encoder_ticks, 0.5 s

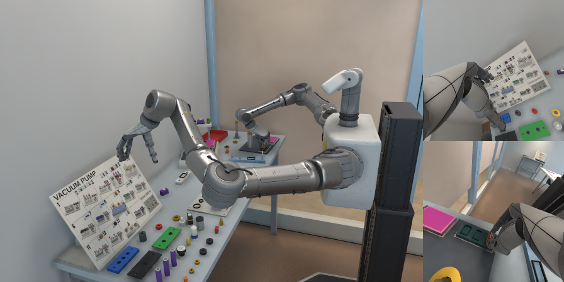R joints 67 86 -80 100 104 -107 -137, 462 -580 831, 1 -29 -96, -98 16 -6, 6, tips 16 35 134, 17 66 135, 7 48 68, -12 46 60. L joints 80 61 -45 93 69 -90 45, 743 300 1113, 0 0 -100, -100 0 0, 104, tips 9 10 133, 25 -112 135, 6 -113 135, -11 -113 131. Torso joints 596. Base. Camera 145 1240 1583, 31 -88 -36, -95 -31 -5
2814,3026,1134,3190,3237,827,495,6,16,35,134,17,66,135,7,48,68,-12,46,60,2960,2745,1532,3106,2833,1028,2556,104,9,10,133,25,-112,135,6,-113,135,-11,-113,131,596,0,0,2048

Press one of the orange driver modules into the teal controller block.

2811,3016,1139,3151,3261,815,451,0,20,69,118,24,32,118,7,48,68,-12,46,60,2960,2745,1532,3106,2833,1028,2556,104,9,10,133,25,-112,135,6,-113,135,-11,-113,131,596,0,0,2048
